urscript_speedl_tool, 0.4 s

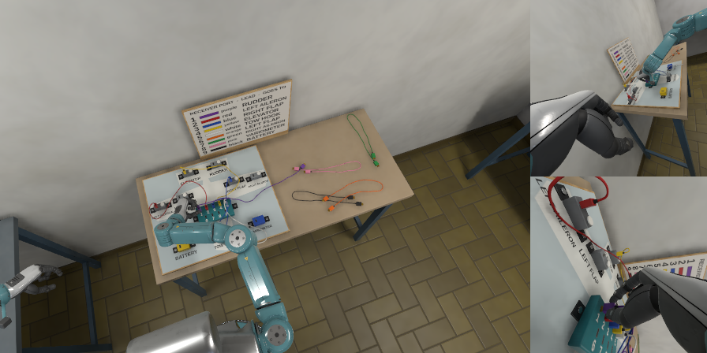R -300 1290 470, 54 81 25, -21 -16 96, 2, tips 17 35 124, 23 60 127, 7 45 63. L -704 1114 163, 30 95 6, -36 17 -92, 15, tips 15 -26 124, 15 -68 125, 7 -44 75. Base. Camera 1356, -2 90 43, 100 2 0

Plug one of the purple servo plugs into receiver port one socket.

speedl(in_tool([0.005, -0.006, 0.005, 0.21, -0.02, -0.01]), a=5) # right
rq_move(255) # right
set_thumb([-0.007, -0.006, 0.004]) # right
set_index([-0.002, 0.007, 0.004]) # right
set_middle([0.000, 0.000, 0.000]) # right
speedl(in_tool([0.000, 0.000, 0.000, 0.00, 0.00, 0.00]), a=5) # left
rq_move(214) # left
set_thumb([0.000, 0.000, 0.000]) # left
set_index([0.000, 0.000, 0.000]) # left
set_middle([0.000, 0.000, 0.000]) # left
set_base([0.000, 0.000, 0.000])
